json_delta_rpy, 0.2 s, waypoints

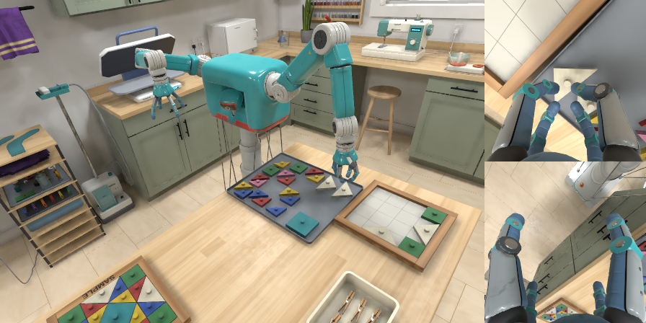R 417 -40 297, 0 0 -100, 0 100 0, 126, tips 0 -73 123, 72 0 123, 0 72 123, -72 0 123. L 105 637 83, -2 11 -99, 100 3 -1, 26, tips 0 20 123, 20 0 123, 0 -19 123, -20 0 123. Base. Camera 922 1034 766, -53 -64 -56, -73 68 -10

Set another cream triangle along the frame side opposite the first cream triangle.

{"right": {"position": {"x": -0.2, "y": 0.1, "z": 0.1}, "rotation": {"roll": 0.0, "pitch": -0.1, "yaw": 0.0}}, "left": {"position": {"x": -2.4, "y": -45.9, "z": -3.2}, "rotation": {"roll": -3.7, "pitch": -0.6, "yaw": 8.0}, "thumb": {"thumb_x": 0.0, "thumb_y": 0.4, "thumb_z": 0.0}, "index": {"index_x": -0.1, "index_y": 0.0, "index_z": 0.0}, "middle": {"middle_x": 0.0, "middle_y": 0.7, "middle_z": -0.3}, "ring": {"ring_x": -0.7, "ring_y": 0.0, "ring_z": 0.4}}, "base": {"forward": -0.1, "left": 0.0, "turn_left": 0.0}}
